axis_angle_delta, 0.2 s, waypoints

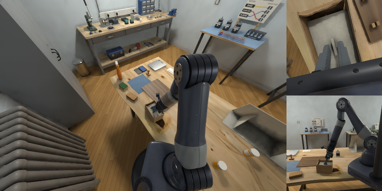R 422 190 95, 24 23 -94, 70 -71 0, 18. Base. Camera 13 175 810, 58 17 -79, 28 -96 0

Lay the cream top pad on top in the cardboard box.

position: 0.0 0.1 2.7
base: 0.0 0.0 0.0
